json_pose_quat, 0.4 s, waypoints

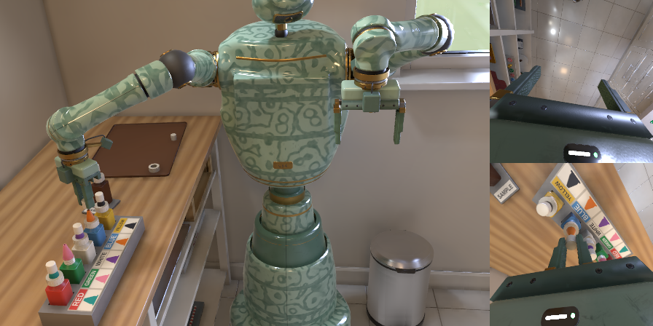R 512 -467 1050, 0 0 -100, 51 86 1, 20. L 534 207 1240, 0 0 -100, 0 100 0, 110. Base. Camera 1537 102 1746, -86 -14 -49, -12 99 -6
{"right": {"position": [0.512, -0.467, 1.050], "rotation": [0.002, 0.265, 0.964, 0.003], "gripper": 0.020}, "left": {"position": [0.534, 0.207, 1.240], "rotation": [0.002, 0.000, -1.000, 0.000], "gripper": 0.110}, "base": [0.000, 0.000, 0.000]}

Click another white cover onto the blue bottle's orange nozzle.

{"right": {"position": [0.510, -0.467, 1.045], "gripper": 0.000}}
